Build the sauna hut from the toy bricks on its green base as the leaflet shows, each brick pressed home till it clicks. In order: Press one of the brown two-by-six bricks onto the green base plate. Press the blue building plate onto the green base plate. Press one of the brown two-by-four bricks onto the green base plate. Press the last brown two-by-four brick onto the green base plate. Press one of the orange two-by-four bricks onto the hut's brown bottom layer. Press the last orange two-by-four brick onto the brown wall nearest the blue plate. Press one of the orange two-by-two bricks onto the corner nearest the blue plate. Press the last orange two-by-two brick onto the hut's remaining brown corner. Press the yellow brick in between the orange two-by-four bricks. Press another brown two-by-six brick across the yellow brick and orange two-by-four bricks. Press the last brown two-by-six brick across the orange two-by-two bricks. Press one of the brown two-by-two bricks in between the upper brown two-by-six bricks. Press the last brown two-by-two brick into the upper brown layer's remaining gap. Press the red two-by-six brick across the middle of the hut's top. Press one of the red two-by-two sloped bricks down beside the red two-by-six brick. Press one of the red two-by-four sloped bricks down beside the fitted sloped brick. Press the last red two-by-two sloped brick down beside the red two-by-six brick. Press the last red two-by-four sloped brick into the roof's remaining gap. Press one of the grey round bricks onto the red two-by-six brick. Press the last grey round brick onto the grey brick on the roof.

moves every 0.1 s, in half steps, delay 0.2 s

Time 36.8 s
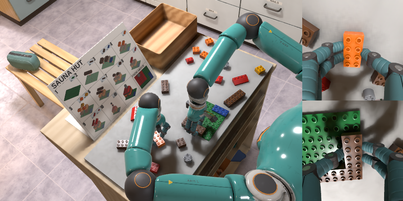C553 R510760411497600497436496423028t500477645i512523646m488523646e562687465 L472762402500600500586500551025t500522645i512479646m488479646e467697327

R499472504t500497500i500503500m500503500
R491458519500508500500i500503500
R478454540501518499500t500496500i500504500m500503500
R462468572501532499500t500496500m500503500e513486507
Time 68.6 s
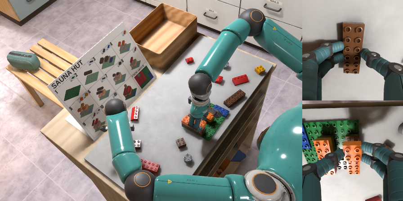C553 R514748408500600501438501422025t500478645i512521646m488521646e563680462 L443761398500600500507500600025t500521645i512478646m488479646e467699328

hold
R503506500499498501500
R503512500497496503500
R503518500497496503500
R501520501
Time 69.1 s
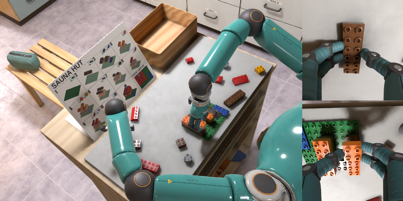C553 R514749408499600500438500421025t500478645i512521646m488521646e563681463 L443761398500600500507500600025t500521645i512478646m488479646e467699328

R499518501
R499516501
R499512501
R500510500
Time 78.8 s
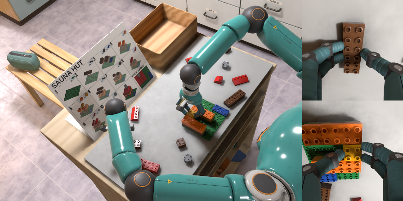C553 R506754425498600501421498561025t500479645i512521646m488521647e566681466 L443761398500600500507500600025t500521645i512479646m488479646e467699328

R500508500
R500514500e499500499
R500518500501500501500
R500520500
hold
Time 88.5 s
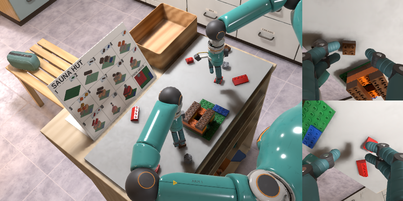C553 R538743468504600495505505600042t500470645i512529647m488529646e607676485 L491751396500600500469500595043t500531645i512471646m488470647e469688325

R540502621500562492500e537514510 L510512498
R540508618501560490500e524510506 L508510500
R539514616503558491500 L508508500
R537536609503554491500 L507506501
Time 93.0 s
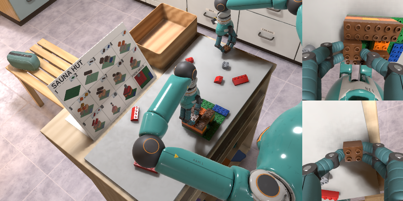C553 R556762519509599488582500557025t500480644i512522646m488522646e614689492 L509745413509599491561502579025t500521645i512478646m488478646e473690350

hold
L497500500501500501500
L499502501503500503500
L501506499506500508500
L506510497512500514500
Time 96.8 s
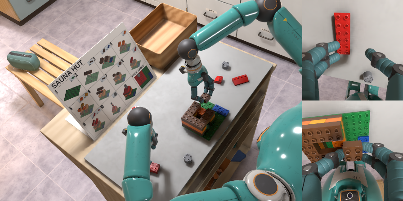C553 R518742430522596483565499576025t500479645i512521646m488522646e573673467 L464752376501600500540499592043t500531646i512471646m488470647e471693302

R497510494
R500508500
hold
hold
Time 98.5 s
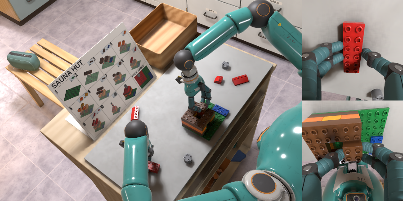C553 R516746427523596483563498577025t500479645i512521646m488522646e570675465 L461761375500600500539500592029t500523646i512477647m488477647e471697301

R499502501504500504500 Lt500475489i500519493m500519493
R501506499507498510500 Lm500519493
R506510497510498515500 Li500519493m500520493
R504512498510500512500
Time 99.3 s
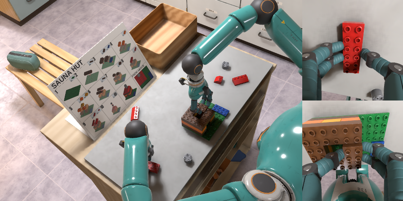C553 R517749426512599492563498577025t500479645i512521646m488522646e572672465 L461761375500600500539500592026t500521645i512478646m488478646e471697301

hold
hold
R500508500
R500514500501500499500
R500518500
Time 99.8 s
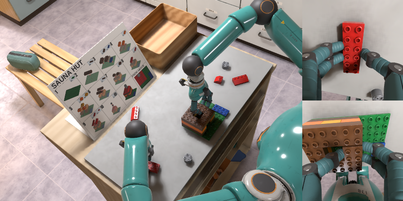C553 R517750426512599492563498577025t500479645i512521646m488522646e572672465 L461761375500600500539500592026t500521645i512478646m488478646e471697301

R500520500
R500518500
Rt500524489i500480493m500482494
hold
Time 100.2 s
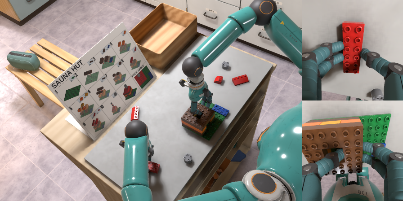C553 R517751426512599493563498577025t500479645i512522646m488522646e571672465 L461761375500600500539500592026t500521645i512478646m488478646e471697301

hold
R501508501t500512496i500489497m500490497e500496497 L499496501
R501500501t500499500i500499500m500499500 L500490503
R501498501499500501500t500498500i500501500m500501500 L506484506
R500496500t500498500i500502500m500502500 L514480511500502500500
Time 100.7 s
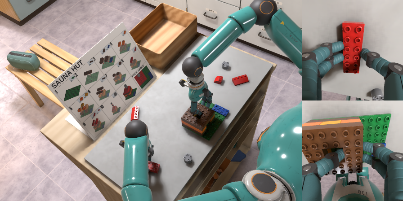C553 R517751426512599493563498577027t500478645i512522646m488523646e571672464 L461760375500600500539500592026t500521645i512478646m488478646e471696301

R500486500t500497500i500503500m500503500 L525474521500504500500
R501472501500498500500t500495500i500505500m500505500 L533474529500506500500
R499460513500488500500t500495500m500504500 L542476537500506500500
R496458527497476500500t500495500i500504500m500503500 L549478541500506500500
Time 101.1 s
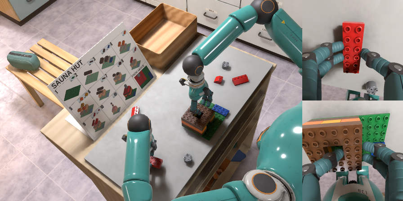C553 R517748426512599492563499578034t500474645i512526647m488526646e573670465 L467755379500600500541500591026t500521645i512478646m488478646e470695305

R496474548494454503500 L552480544501508499500
R493490568493434504500 L554480545501508499500e497484547
R492500578494426503500e516524529 L552480544500506500500
R494504579494424503500e513524527 L551478545500506500500
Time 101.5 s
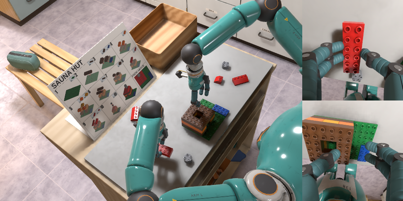C553 R516741437512599493534503594042t500470645i512530647m488529646e576673470 L478751389500600500546500589025t500521645i512478646m488478646e469692314

R492504581494422503500e515528528 L552478544500508500500
R492506581494422503500e513530527 L552480544500508500500
R492504581494422503500e512526522 L552480544501508499500
R492502581494422503500e509524520 L552480544501508499500
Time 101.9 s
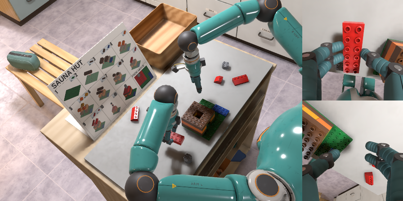C553 R515742455512599496476506597043t500469645i512530647m488529646e579679475 L489746398499600500551500586025t500521645i512478646m488478646e469689327

R492504581493422502500e506526517 L552484544500506500500
R492506581494420500500e505524513 L554486545500506500500
R492506581494422500500e497522509 L554490545500508500500
R492502581494422500500 L552492544500508500500
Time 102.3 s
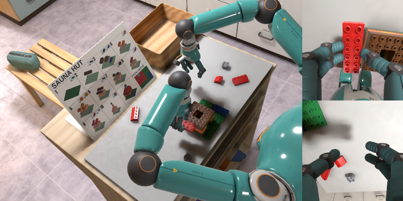C553 R514743473511599499426509566043t500469645i512530647m488529646e580684479 L501742408500600500556500583025t500521645i512478646m488478646e471687340

R492508581494422500500 L545496540501506499500
R494516579494422500500 L538498533501506499500
R492534578496422499500 L526498522
R492550575496424499500e483534500 L517500514500502500500
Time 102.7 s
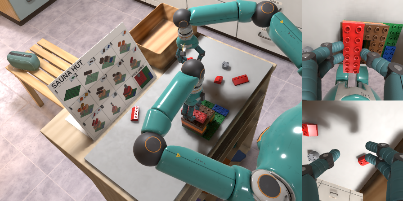C553 R512745491511599501401511513043t500469645i512530647m488529646e579690481 L511741417500600500560500580025t500521645i512478646m488478646e475685351

R495550561496440499500 L507506507
R495534540499460499500 L501510501
R498518520500480500500 L500508500
R499506504501494501500
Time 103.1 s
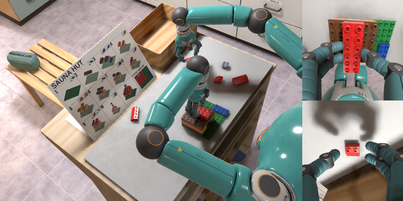C553 R512755505511599503406512469043t500469645i512530647m488529646e575697481 L514742419500600500561500580025t500521645i512478646m488478646e476686354

hold
hold
R502502507500510500500 L500506500499500501500
R503506514500520500500 L500512500497500503500
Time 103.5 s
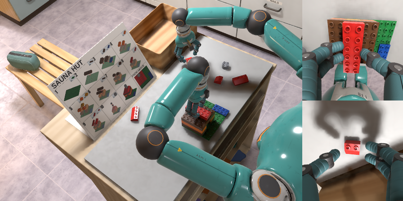C553 R511756506511599504407511466043t500469645i512530647m488529646e576698481 L514742419500600500561500579025t500521645i512478646m488478646e476686354

R502516510500516500500 L501512501
R500522503t500502500i500498500m500499500 L500508500
R500524500t500503500i500497500m500497500 L500506500
R500522500i500497500 L500506500
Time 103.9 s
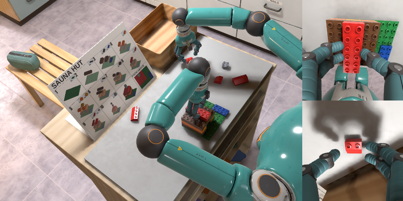C553 R512759508511599503404512476042t500470645i512529647m488529646e575700481 L514744419499600499561502579025t500521645i512478646m488478646e476687355

R501516501t500504500i500495500m500496500
R500510500t500504500i500495500m500496500 L500504500
Ri500495500m500496500
Rt500504500i500495500m500496500
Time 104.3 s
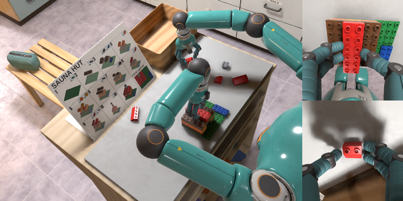C553 R512762508511599503404512476033t500474645i512524647m488525646e575702481 L514745419499600499561502579025t500521645i512478646m488478646e476687355

Ri500495500m500496501
Rt500499500i500499500m500501500
Rt500509497i500492497m500493498 L500506500
Rt500519493i500485495m500486495 L500512500
Rt500525489i500481492m500481493 L500518500497500500500
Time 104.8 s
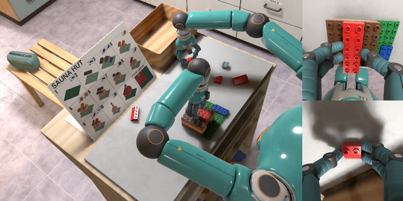C553 R512762508511599503404512476029t500476645i512521647m488522646e575702481 L514745419499600499561501579025t500521645i512478646m488478646e476687355

Rt500524490 L500524500
Ri500480492m500481493 L500530500497500500500
R499502501 L500530500
hold
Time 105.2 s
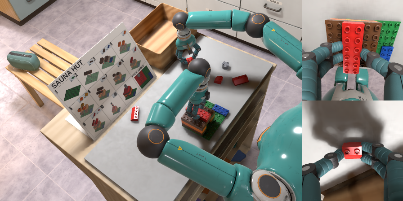C553 R512762507511599503404512476025t500478644i512521646m488521646e575702481 L514746419498600499561502579025t500520644i512478646m488478646e476688356

hold
R499492499 L499512499t500482493i500515496m500515496
R498482493500502500500 L499500499500500497500t500494498i500505499m500505499
R499472475500510500500 L499498499t500501500i500499500m500499500
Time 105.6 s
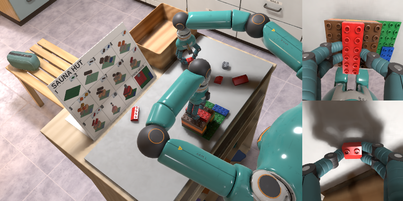C553 R512762507511599503404512476025t500478644i512521646m488521646e575702481 L514746419498600498561503579025t500520644i512478646m488478646e476688356

R500464450500518500500 L499498499t500502500i500498500m500498500
R499462428500526500500e514464500 L500490500t500502500i500497500m500497500
R500466412499532501500e513462498 L499480499t500503500i500496500m500496500e501496499
R502470405500534500500 L490468499500498500500t500504500i500497500m500497500e503484491
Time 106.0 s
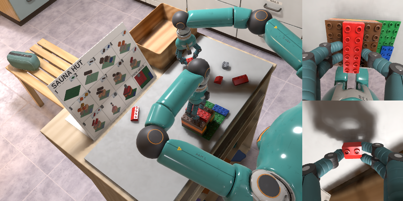C553 R512755497511599502401511488025t500478644i512521646m488521646e578696482 L514745419499600498561502579031t500523645i512475646m488475646e476687356

R502472402500536500500 L479460499500494500500t500505500i500497500m500497500e502478486
R499472402499536501500 L452466498501486501500t500513500i500490500m500490500e496484475
R499474402497536500500 L426480496500478500500t500519500i500482500m500482500
R500472401499536499500 L408490495501474499500t500516500
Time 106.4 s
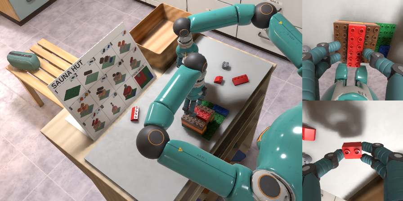C553 R511748475510599499402510515025t500478644i512521646m488521646e579689480 L508737419499600499556502583043t500530645i512470646m488470646e476684352

R500470401500536500500 L401498494501472501500t500510501i500490500
R500474404499536499500 L397502493500470500500
R500474404499536499500e481468471 L398502494500470500500
R499478405499534499500 L399506496501470501500
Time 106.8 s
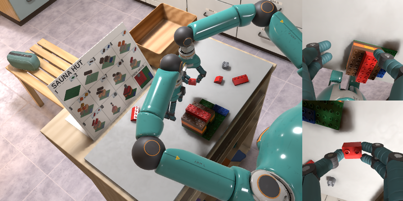C553 R511742453510599496409511541025t500478644i512521646m488521646e576684476 L487736418500600499537501593075t500547646i512455646m488455646e473686345

R500482412499532499500 L402512496501470501500
R500492434499524499500 L412530494501474501500
R499496458499516499500 L425540495501478501500
R501506479 L445538497499484501500
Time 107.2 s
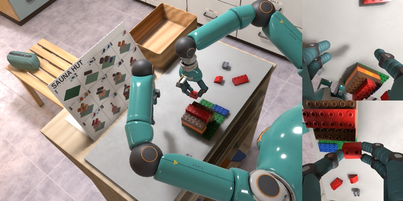C553 R511738435509599493421512560025t500478644i512521646m488521646e572678470 L466739417501600500516500599075t500547646i512454646m488455646e471690343

R500510494 L467528499499490501500
L486514500
hold
hold
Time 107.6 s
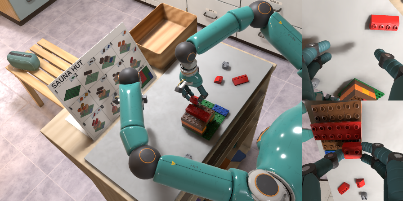C553 R511739432510599492423513563025t500478644i512521646m488521646e571679469 L457746416500600499508500600075t500547646i512454646m488455646e470693343

hold
R503506500506502506500
R504512498510502512500
R503518497
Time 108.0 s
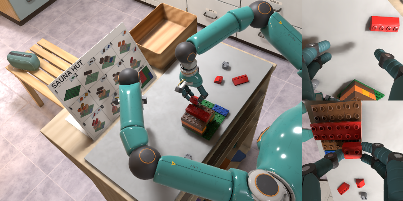C553 R511740432508599493423510563025t500478644i512521646m488521646e571678469 L457746416500600500508500600075t500547646i512454646m488455646e470693343

R501522499
R499520499 L500502500
R499514499
R499512499
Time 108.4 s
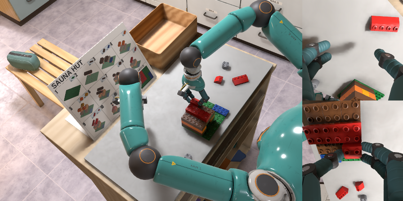C553 R511744431504600496423506564025t500478644i512521646m488521646e572679470 L457746416500600500508500600075t500547646i512454646m488455646e470693343

R500510500
hold
hold
R500508500501500501500
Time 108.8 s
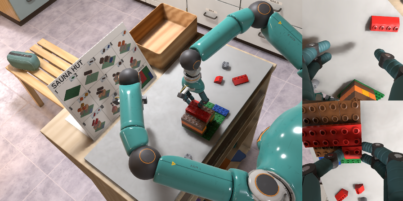C553 R511746431504600496423506564025t500478644i512521646m488521646e572680470 L457746416500600500508500600075t500547646i512454646m488455646e470693343

R500514500e500496497
R500518500e499500499
R500520500501500501500
R500518500
hold
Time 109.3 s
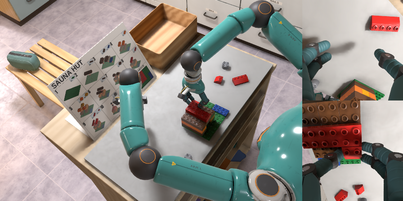C553 R511747431503600497423504564025t500478644i512521646m488521646e572679470 L457745416500600500508500600075t500547646i512454646m488455646e470693343

hold
R499508501500500497500t500517494i500485495m500486496
R499500501498500496500t500506499i500495499m500495499
R500498500t500499500i500501500m500501500
